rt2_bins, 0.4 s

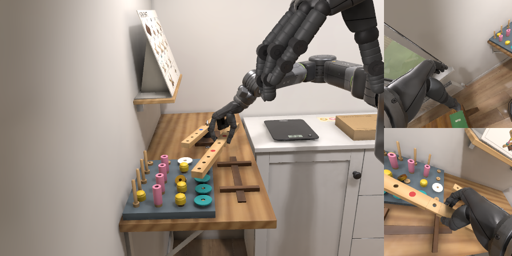R 477 -356 101, 6 19 -98, 96 -29 0, 28, tips 15 25 124, 24 67 126, 6 67 125, -10 42 56, -22 41 51. L 365 329 443, 0 0 -100, -100 0 0, 96, tips 15 12 123, 21 -106 124, 4 -106 125, -13 -107 122, -28 -104 102. Base. Camera 472 685 526, 10 -93 -34, -100 -8 -5

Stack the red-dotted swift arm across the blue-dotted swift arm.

0 132 99 135 128 128 71 221 127 129 128 128 128 128 128 128 128 127 129 127 128 128 128 128 128 128 128 128 128 0 128 128 128 128 128 128 128 128 128 128 128 128 128 128 128 128 128 128
